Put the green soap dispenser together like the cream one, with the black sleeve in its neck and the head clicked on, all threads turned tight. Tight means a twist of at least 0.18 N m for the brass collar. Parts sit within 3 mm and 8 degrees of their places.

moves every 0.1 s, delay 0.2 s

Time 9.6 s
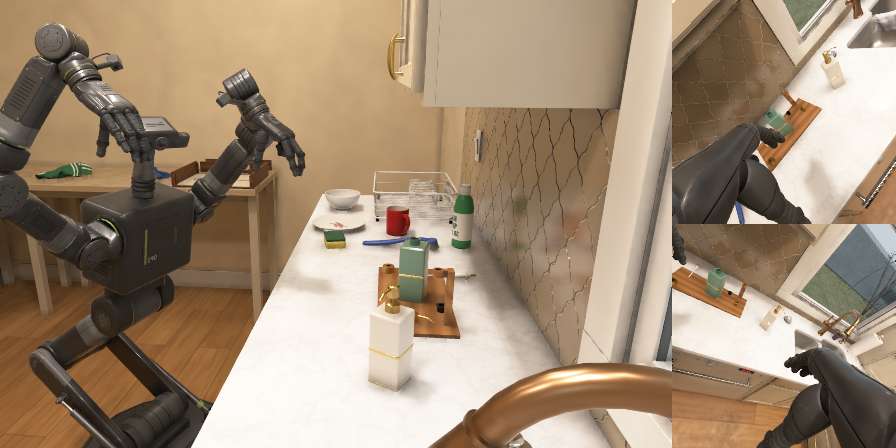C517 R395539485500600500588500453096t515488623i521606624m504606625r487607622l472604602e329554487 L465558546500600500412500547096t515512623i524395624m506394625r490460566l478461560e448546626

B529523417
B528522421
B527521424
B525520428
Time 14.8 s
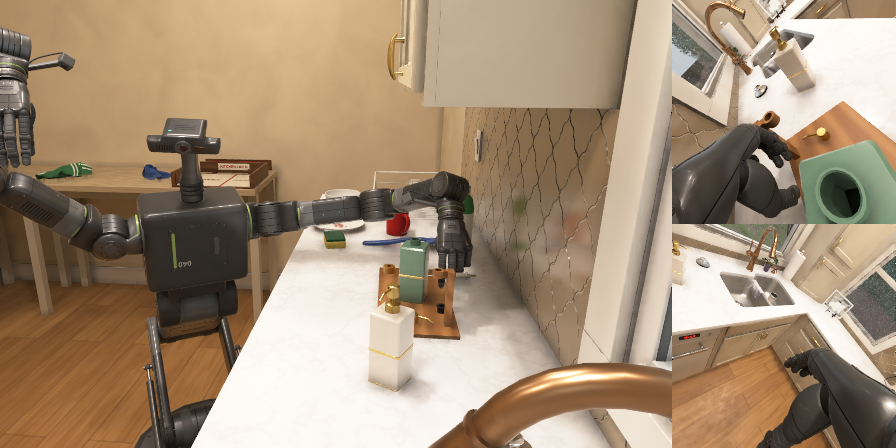C517 R355538482500600500541500409096t515488623i521606624m504606625r487607622l472604602e304554521 L564619515500600496512504599032t515477624i524429625m506431625r490460566l479461560e532595602

Lm500497501
Lm500497501
Lm500497501
Lm500497500
L497504498
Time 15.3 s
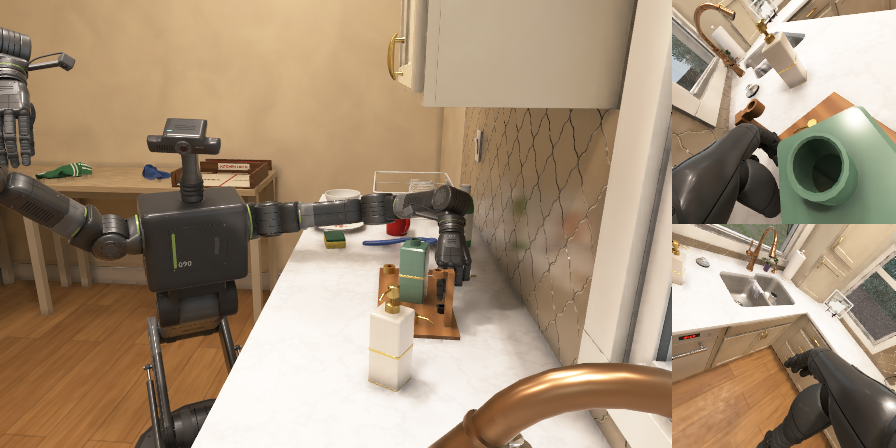C517 R355538482500600500541500409096t515488623i521606624m504606625r487607622l472604602e304554521 L564623514499600495515505599033t515477624i524429625m506430626r490460566l479461560e532597603

L495513496502500500500
L495519496m500497500
L496519496
L498513498
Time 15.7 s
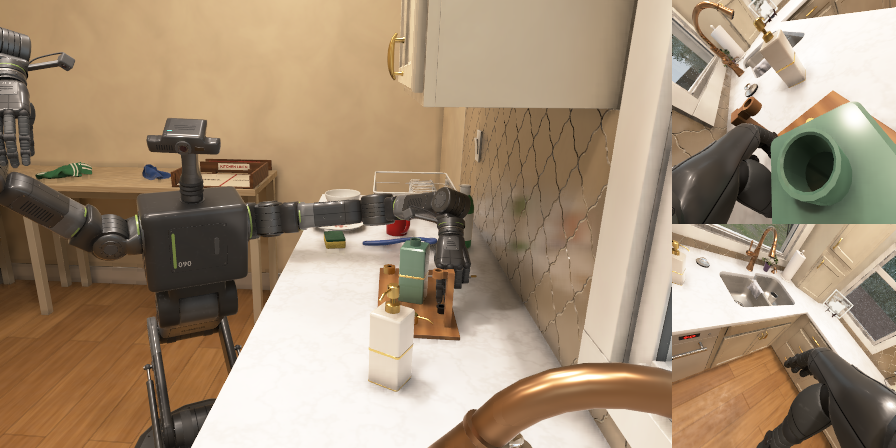C517 R355538482500600500541500409096t515488623i521606624m504606625r487607622l472604602e304554521 L563627514499600496515504599033t515477624i524429625m506429625r490460566l479461560e533599603

L498506498
hold
hold
Lt500495500i500506500m500505500
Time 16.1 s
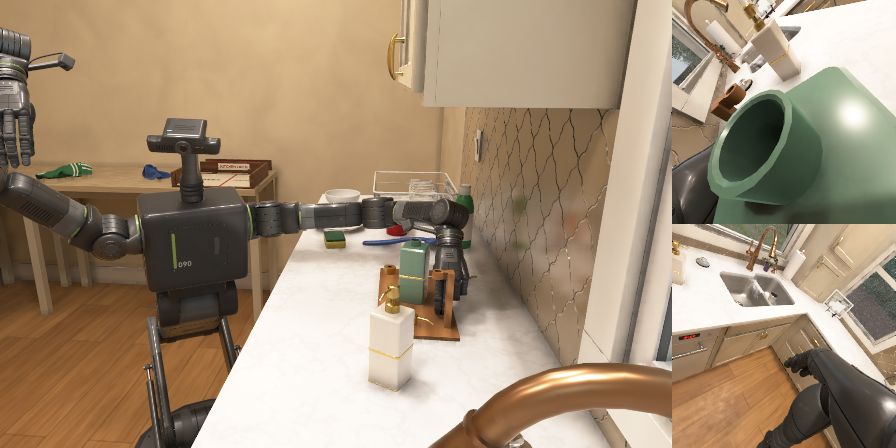C517 R355538482500600500541500409096t515488623i521606624m504606625r487607622l472604602e304554521 L563632514499600497515503599034t515477624i524429625m506429625r490460566l479461560e533600604

Lt500489500i500512500m500511500
L498498499t500489500i500513500m500512500
Lt500490500i500506500m500505500
Lt500499500i500504500m500505500
Lt500497499i499503499m500502499r500500499l500500499
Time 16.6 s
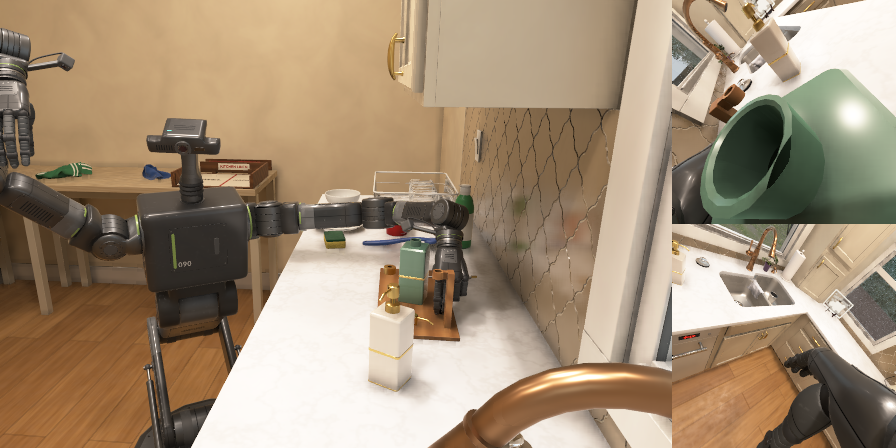C517 R355539482500600500541500409096t515488623i521606624m504606625r487607622l472604602e304554521 L563632513499600497515503599015t515469625i524440626m506439626r490460566l479461560e533600603

Lt501496498i499504498m500503498r500500497l500500497
Lt501492498i499505499m500504499
Lm500504499r500500497
Lr500500497l501500498
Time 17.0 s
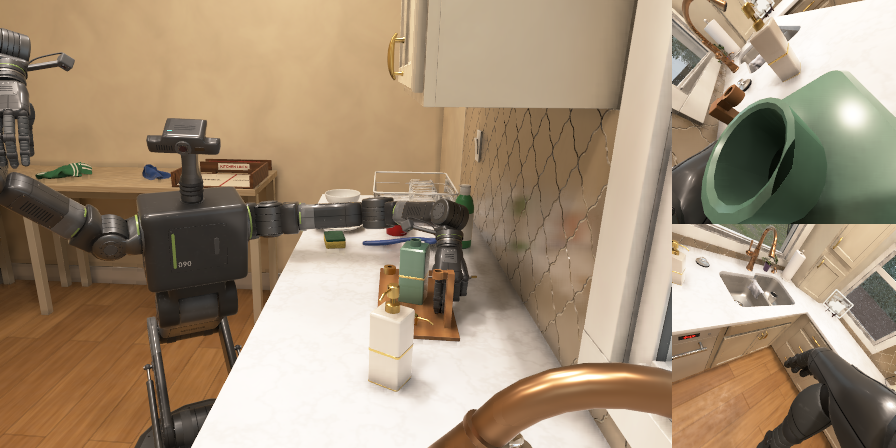C517 R355539482500600500541500409096t515488623i521606624m504606625r487607622l472604602e304554521 L563632513499600497515503599014t515469624i524441625m506440625r490460564l479461558e533600604

hold
Lr500499497l501499498
hold
hold
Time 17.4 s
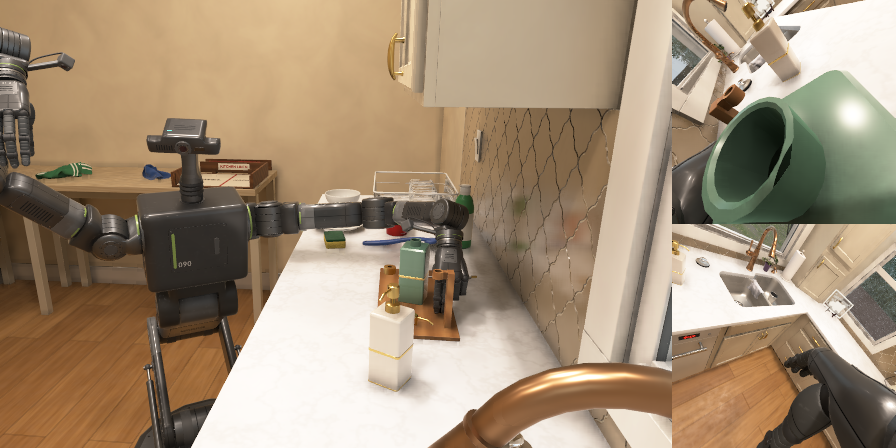C517 R355539482500600500541500409096t515488623i521606624m504606625r487607622l472604602e304554521 L563632513499600497515503599013t515469625i524441626m507440626r490459561l479460555e533600604

Lr500499499l500499499
L499498501
L498497501
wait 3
L499494501
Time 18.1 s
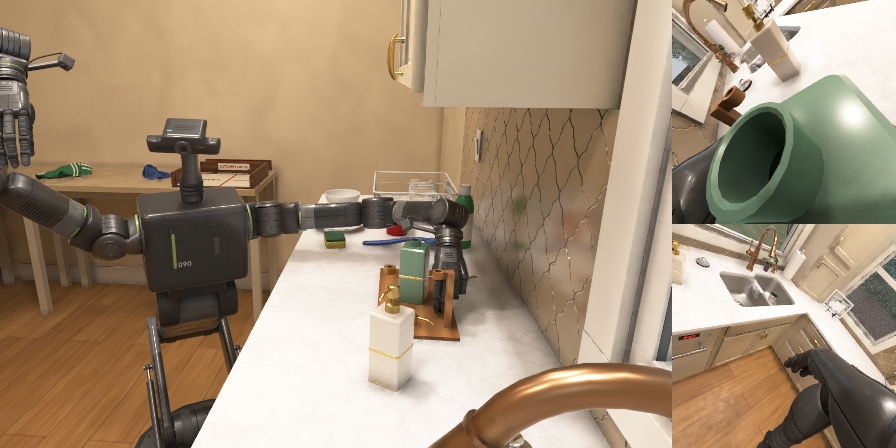C517 R355539482500600500541500409096t515488623i521606624m504606625r487607622l472604602e304554521 L562631513499600497515503599013t515469625i524441626m507440626r490458559l479459554e533600604

L499487501
L499477500
L499469500
L499462500e497482490
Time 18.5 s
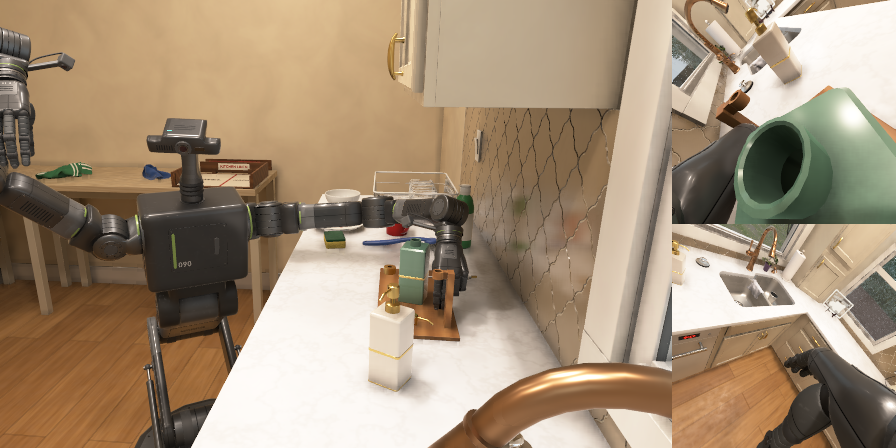C517 R355539482500600500541500409096t515488623i521606624m504606625r487607622l472604602e304554521 L562627513499600497515503599013t515469625i524441626m507440626r490458559l479459554e532598603

L499458500
L499456501
L499457501
L497460503
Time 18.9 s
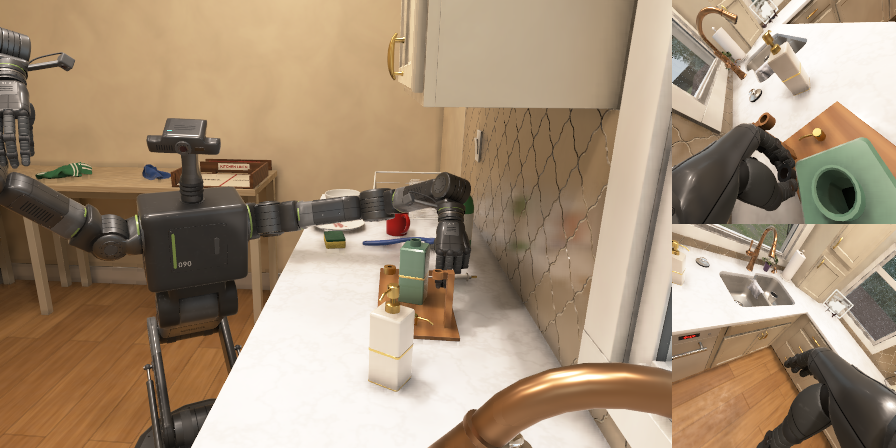C517 R355539482500600500541500409096t515488623i521606624m504606625r487607622l472604602e304554521 L562611513499600497515503599013t515469625i524441626m507440626r490458559l479459554e531591598

L494462508500500502500
L486465520500500504500
L479467531500500506500
L473471540499500507500e504498536
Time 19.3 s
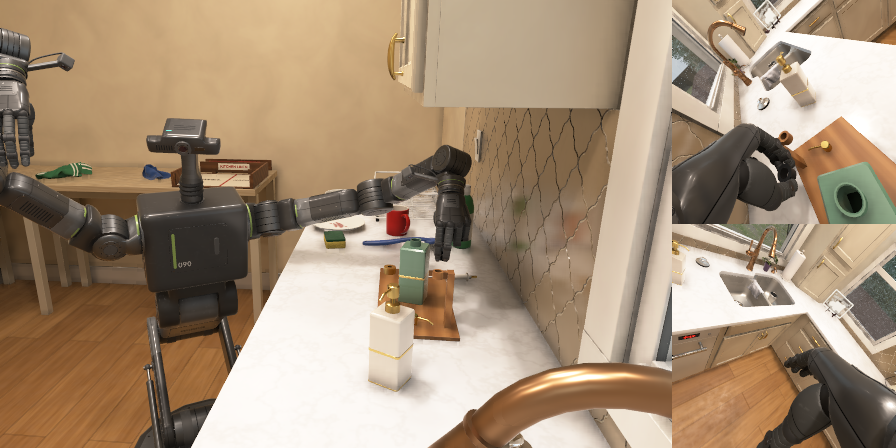C517 R355539481500600500541500409096t515488623i521606624m504606625r487607622l472604602e304554521 L559595518496600497515503599013t515469625i524441626m507440626r490458559l479459554e529585596

L472478541499500509500
L480493531499500511500
L490507516499500511500
L497510505500500508500
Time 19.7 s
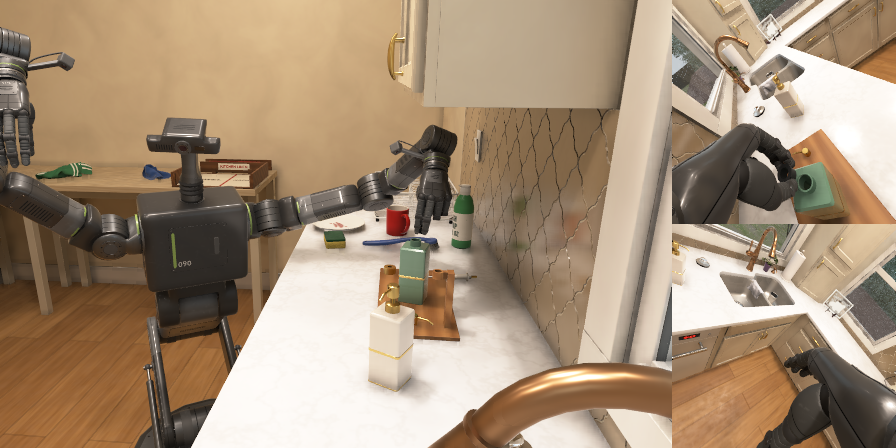C517 R355538482500600500541500409096t515488623i521606624m504606625r487607622l472604602e304554521 L550588531485599495514507599013t515469625i524441626m507440626r490458559l479459554e531586610

hold
hold
hold
hold
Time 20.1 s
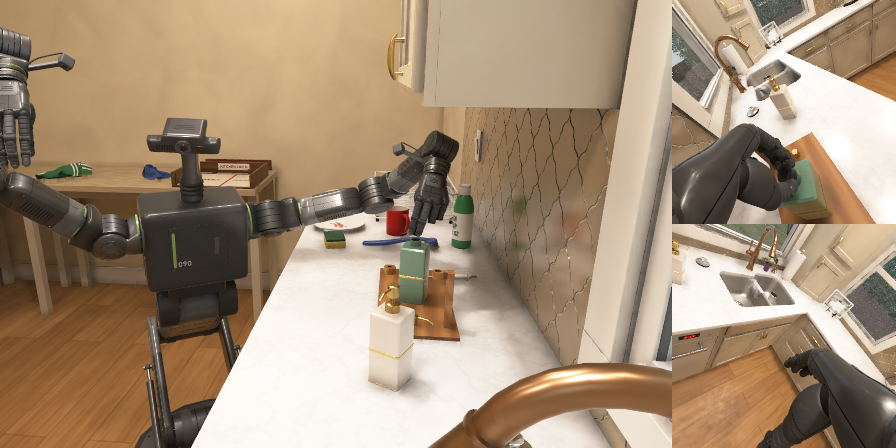C517 R355539482500600500541500409096t515488623i521606624m504606625r487607622l472604602e304554521 L549590532478598495514508599013t515469625i524441626m507440626r490458559l479459554e531589611

L498501499498500496500
L498502497496500492500
L498503498496500493500
L499502500
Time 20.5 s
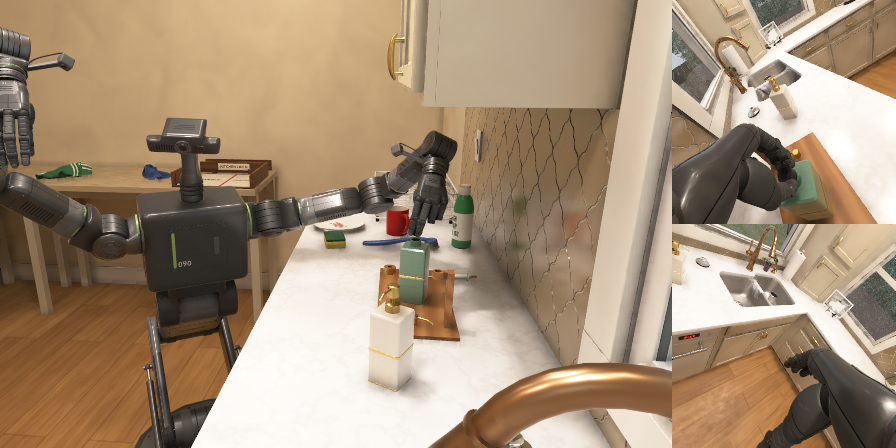C517 R355539482500600500541500409096t515488623i521606624m504606625r487607622l472604602e304554521 L549591531483598493514509599013t515469625i524441626m507440626r490458559l479459554e531590613

L499502501
L499502500
L500501500
hold
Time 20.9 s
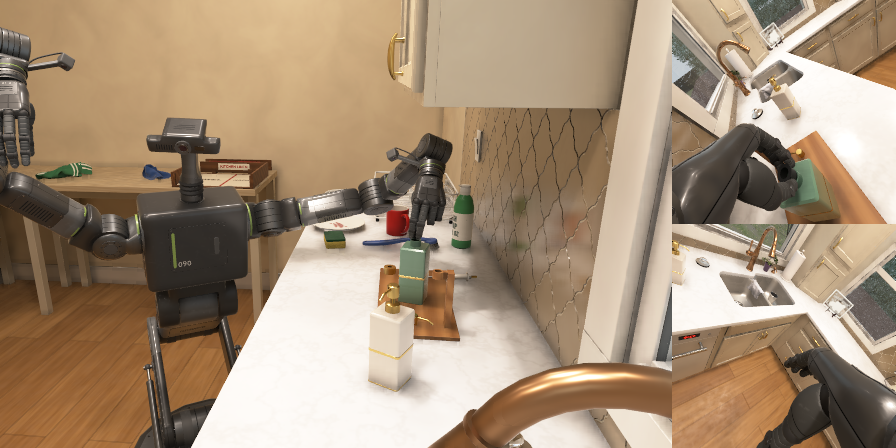C517 R355539482500600500541500409096t515488623i521606624m504606625r487607622l472604602e304554521 L549592531486599491514511598013t515469625i524441626m507440626r490458559l479459554e531591615

L500499501500500499500
L500499501500500498500
L499499501500500495500
L498499501501500492500
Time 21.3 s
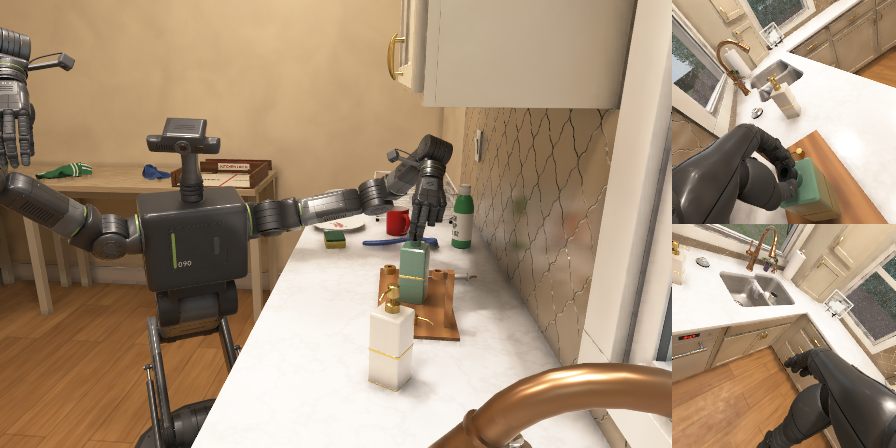C517 R355539482500600500541500409096t515488623i521606624m504606625r487607622l472604602e304554521 L549593531487599491514510598013t515469625i524441626m507440626r490458559l479459554e532591615

L496499501501500490500
L496499500501500490500t500495499i500504499m500502499
L496499500501500492500t500498500i500501500m500501500
L497499500500500495500t500501500i500499500m500499500
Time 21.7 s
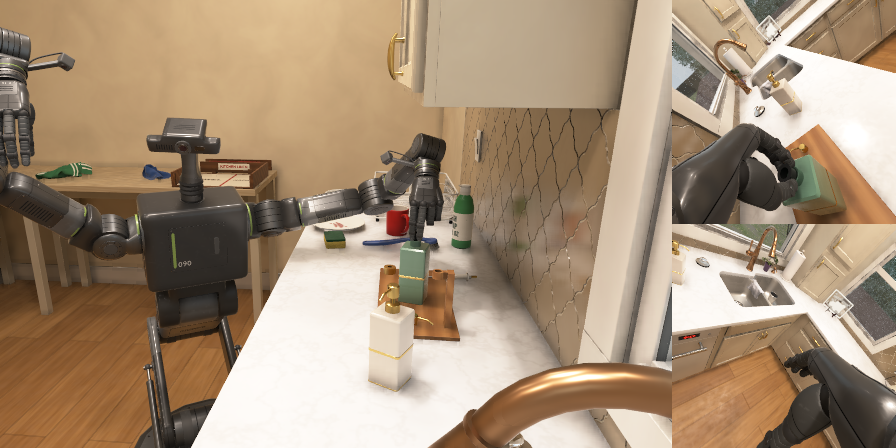C517 R355539482500600500541500409096t515488623i521606624m504606625r487607622l472604602e304554521 L549593531499600493515507599013t515469625i524442626m507440626r490458559l479459554e531591616

L498499501500500496500t500501500i499498500
L498498501500500497500t500502500i499498500m500498500
Lt500502500i500497500m500497500
L499498500500500499500t500505500i500493500m500494500r500500501l500500501
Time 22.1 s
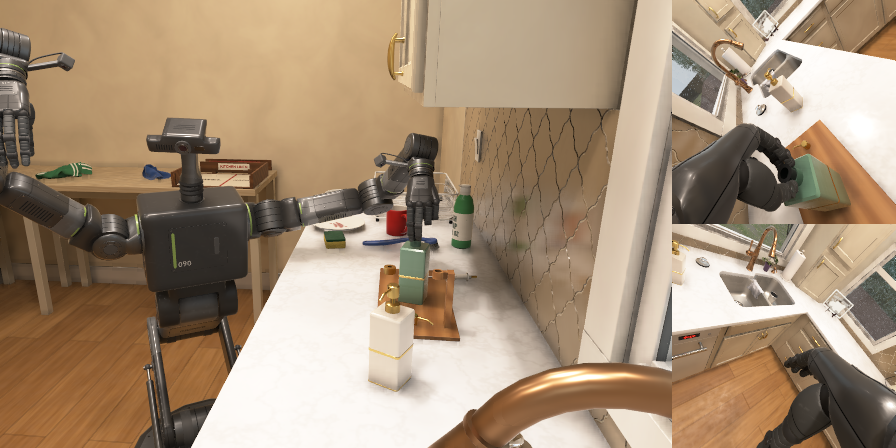C517 R355539482500600500541500409096t515488623i521606624m504606625r487607622l472604602e304554521 L549593531506600493516506599017t515471625i524440626m507439626r490458559l479459554e531591617

Lt500506499i500490499m500492499r500500502
Lt500503499i500493499m500494499l500501502
Lt500501500r500500502
Lr500500502l500500502
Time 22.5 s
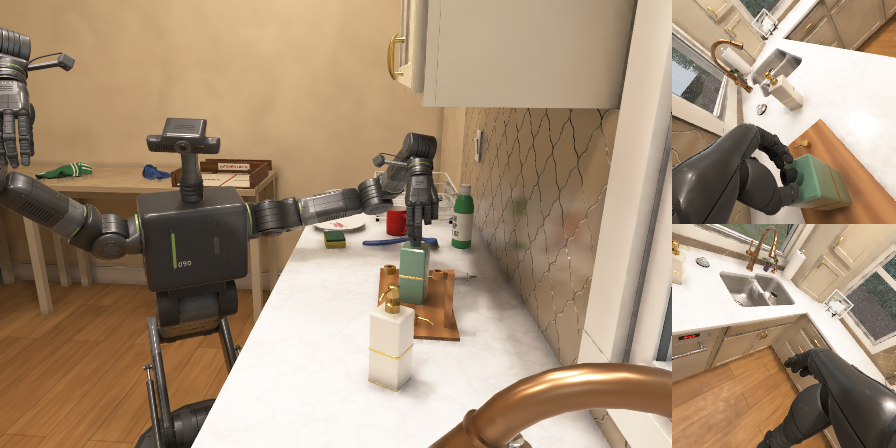C517 R355539482500600500541500409096t515488623i521606624m504606625r487607622l472604602e304554521 L549593531507600493516506599030t515476624i524431626m507431625r490459561l478459555e531591617

Ll500500502
L499499501501499503500t500501500i500499500m500499500r500500502
L501499501502497509500r500500502
L503499500503495514500l500500501
L504499500504494516500r500500502
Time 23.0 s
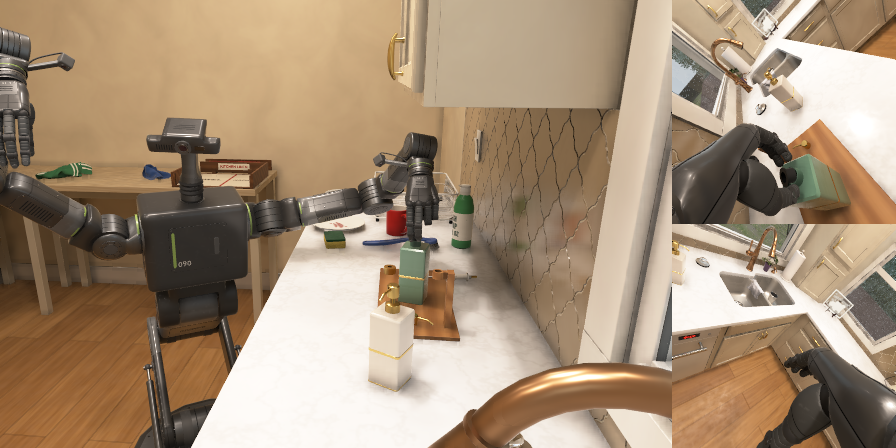C517 R355539482500600500541500409096t515488623i521606624m504606625r487607622l472604602e304554521 L549593531499600495513505599032t515477625i524430625m507429625r490459564l478460558e531590616

L504499500503494516500r500501501l500501501
L503499501503494516500
L503499501502494516500r500501501
L503500501502494516500l501500501
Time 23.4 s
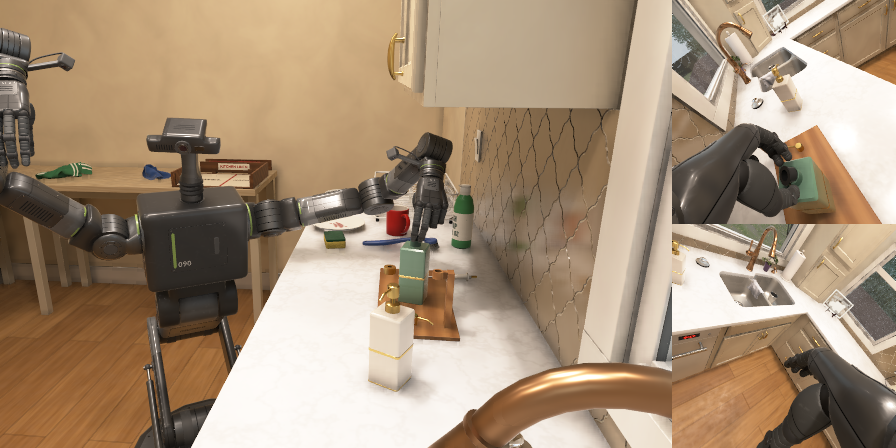C517 R355539482500600500541500409096t515488623i521606624m504606625r487607622l472604602e304554521 L550593531479598498505503600033t515477624i524429625m507429625r490459565l478460559e531589611

L503500501502495516500l501500501
L503500501501495515500e500497495
L503499501500496512500
L501499501500497506500
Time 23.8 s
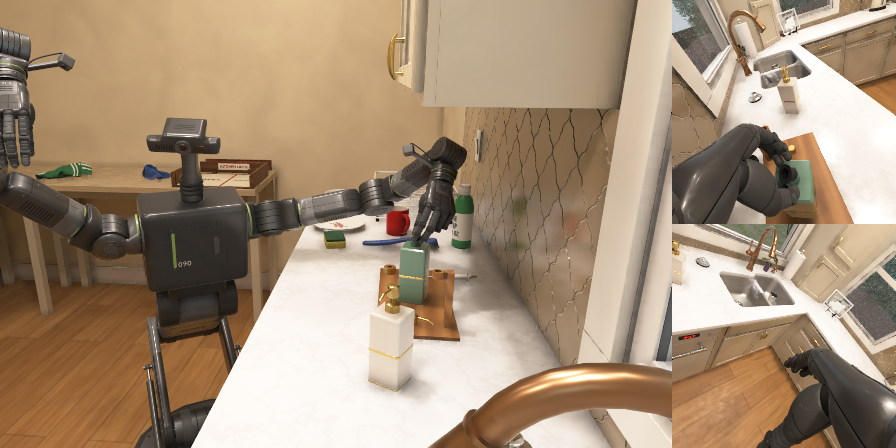C517 R355539482500600500541500409096t515488623i521606624m504606625r487607622l472604602e304554521 L550593531458591498497501600033t515477624i524429625m507429625r490460566l479461560e531589608

hold
hold
Lt500494500i500506500m500505500
Lt500489500i500511500m500511500
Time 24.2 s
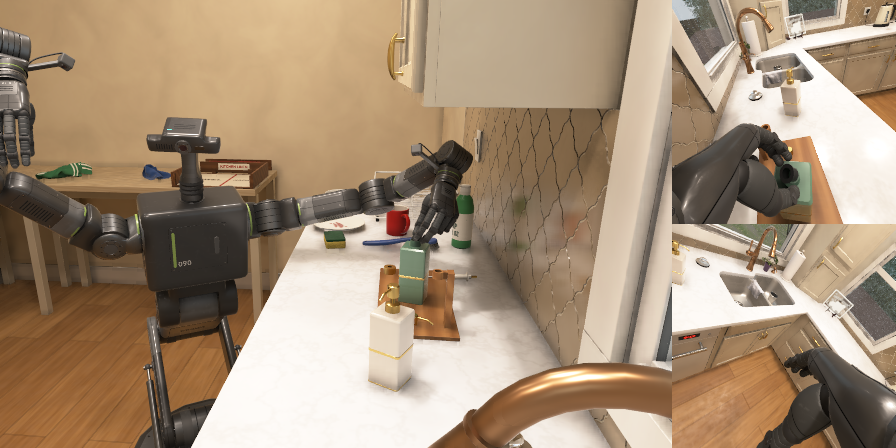C517 R355539482500600500541500409096t515488623i521606624m504606625r487607622l472604602e304554521 L551593531453588497494500600033t515477624i524429625m507429625r490460566l479461560e531589608

Lt501496500i500502500m500501500r500500499l500500499
Lt501494498i500503499m499502499r500500497l500500497
Lt501495498m499501499
Lt500493498i500504499m500505499r500500497
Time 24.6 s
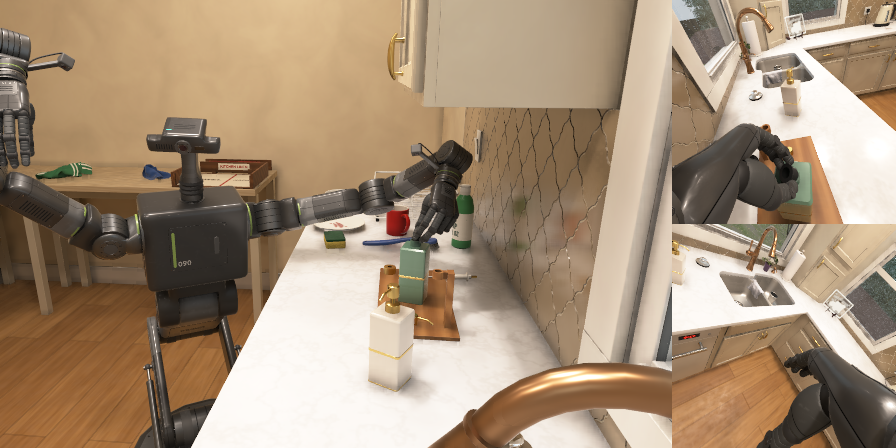C517 R355539482500600500541500409096t515488623i521606624m504606625r487607622l472604602e304554521 L551593531453588497494500600019t515469624i524436625m506434625r490460565l479461558e531589608

Lt500496500r500500497l500500498
Ll500499498
Lr500500497l500499498
Lt500498499m500501500r499499498
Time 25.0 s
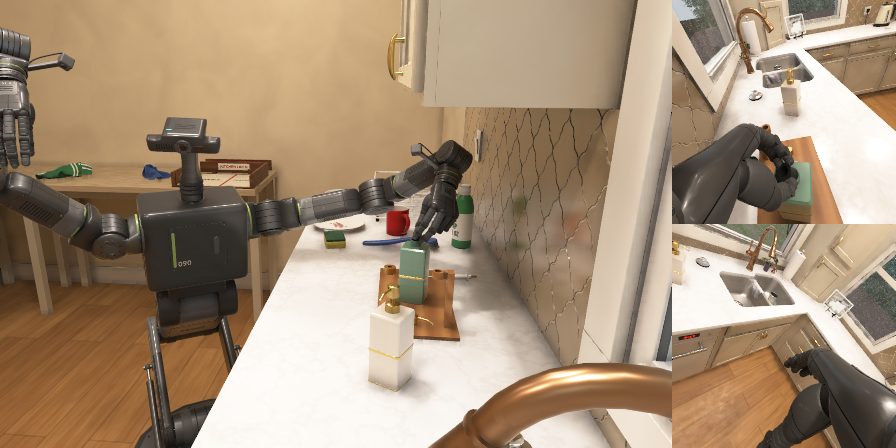C517 R355539482500600500541500409096t515488623i521606624m504606625r487607622l472604602e304554521 L551593531453588497494500600015t516467624i524438625m507437625r491460562l479460556e531589608

hold
L499498501500500499500
L497497502499499492500r500499500
L494496502499499485500
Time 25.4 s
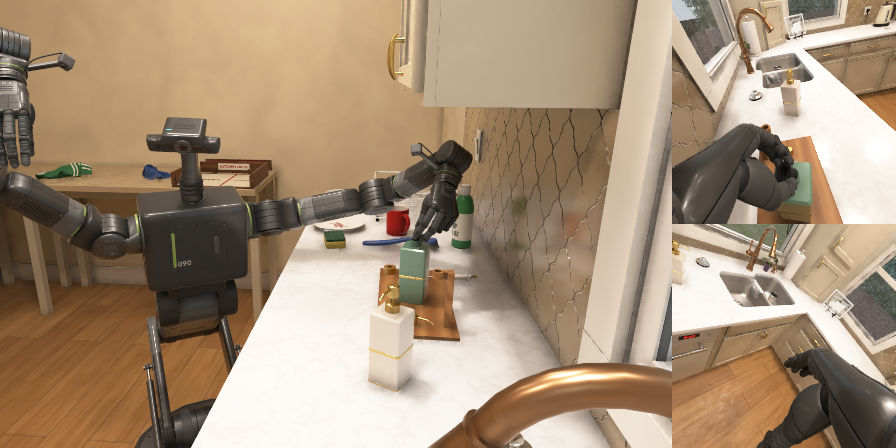C517 R355539482500600500541500409096t515488623i521606624m504606625r487607622l472604602e304554521 L551593531454589497494500600015t516467623i524438625m507436625r490459560l478460555e531589608

L494496502499499481500
L494497502499499482500
L495498501500500483500
L495499501501500483500
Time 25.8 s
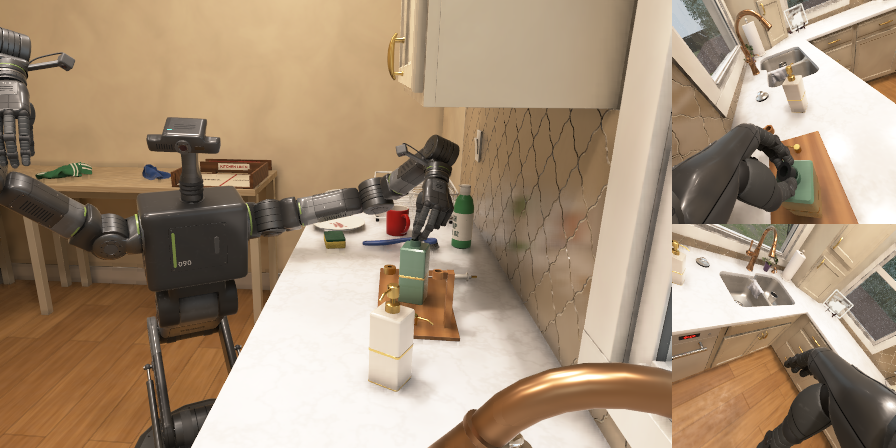C517 R355538482500600500541500409096t515488623i521606624m504606625r487607622l472604602e304554521 L550593532475597495493503600015t516467623i524438625m507436625r490459560l478459555e531590614

L495499500500500483500
L495499500500500484500
L495499501500500487500
L496500501500500490500
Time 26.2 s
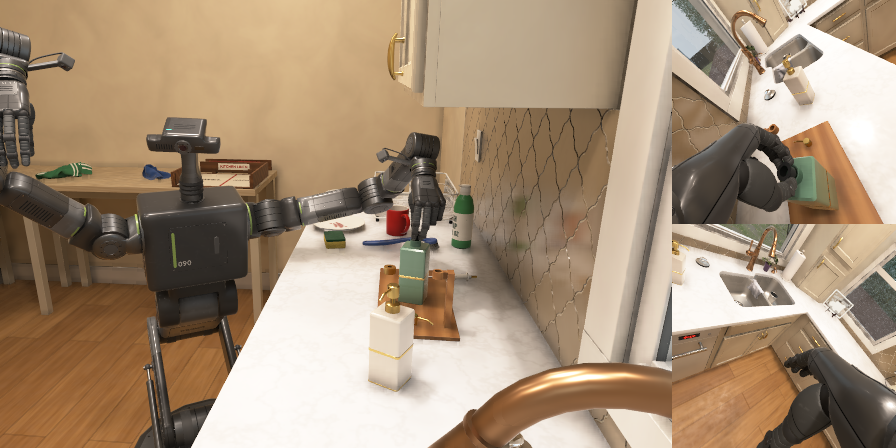C517 R355539482500600500541500409096t515488623i521606624m504606625r487607622l472604602e304554521 L549593532498600496494504600015t516467623i524438625m507436625r490459560l478459555e531590617

L498500501500500494500
hold
hold
hold
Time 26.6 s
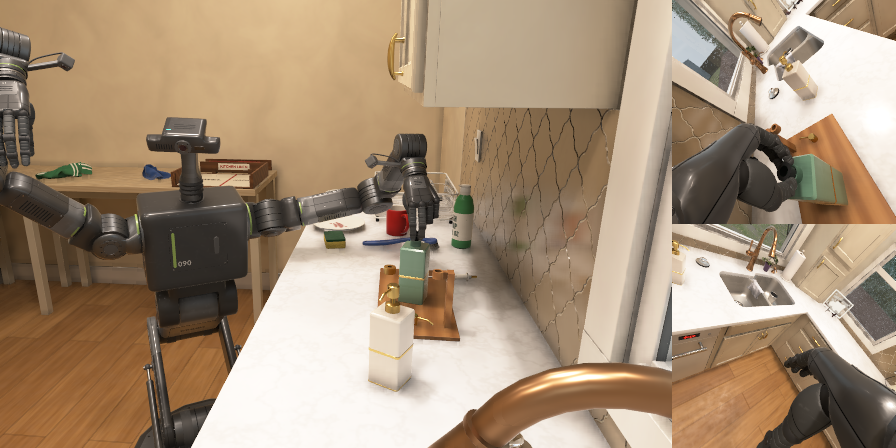C517 R355539482500600500541500409096t515488623i521606624m504606625r487607622l472604602e304554521 L549593532507600496494504600015t516467623i524438625m507436625r490459560l478459555e531591619

L498499500
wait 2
L499499500t500498500
Lt500499500i500501500
L499500500t500501500i500499500m500499500
Lt500501500i500498500m500498500
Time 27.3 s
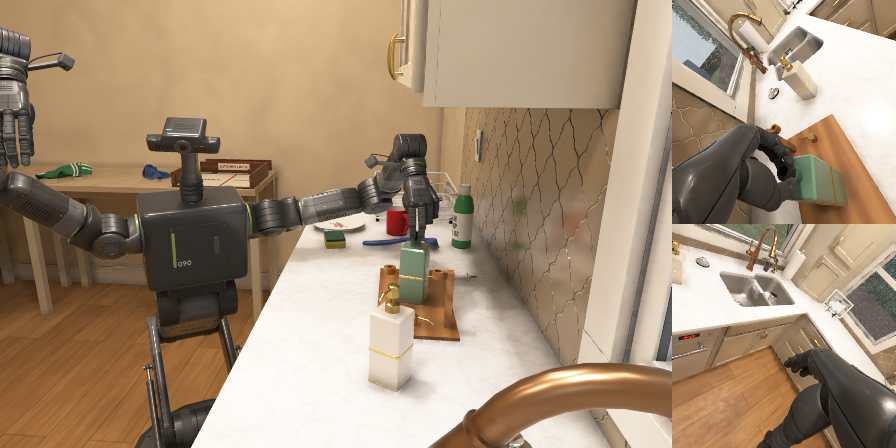C517 R355539482500600500541500409096t515488623i521606624m504606625r487607622l472604602e304554521 L549593532507600496494504600015t516467624i524438625m507436625r490459560l478459555e531591618

Lt500502500i500497500m500497500
Lt500503500i500497500m500497500
Lt500507500i500494500m500495500r500500502l500500502
Lt500507500l501502503
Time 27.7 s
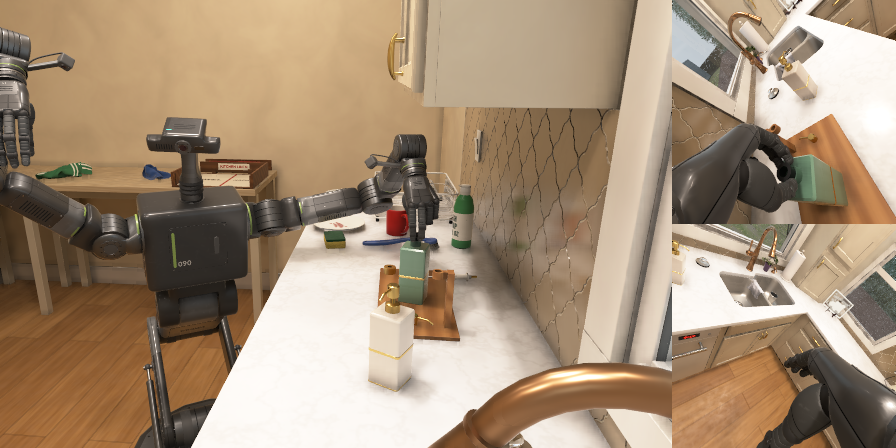C517 R355539482500600500541500409096t515488623i521606624m504606625r487607622l472604602e304554521 L549594531507600496494504600021t515470624i524435625m507433625r490459560l478459555e531591619

Lm500497500l501501504
Li500498500r500500502l501501503
Lt500502501i500499501r500500502l500500502
Lr500500502
